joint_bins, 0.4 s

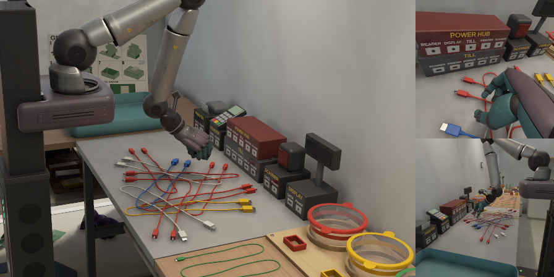R joints 8 64 9 130 14 -58 31, 447 9 60, 28 32 -91, 75 -66 0, 14, tips 15 26 125, 15 67 126, 6 44 74, -10 40 67, -21 39 60. Torso joints 810. Base. Camera -301 -1595 799, 41 84 -36, 91 -42 4

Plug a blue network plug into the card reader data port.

128 128 128 129 128 127 128 36 128 128 128 128 128 128 128 128 128 128 128 128 128 128 128 128 92 157 128
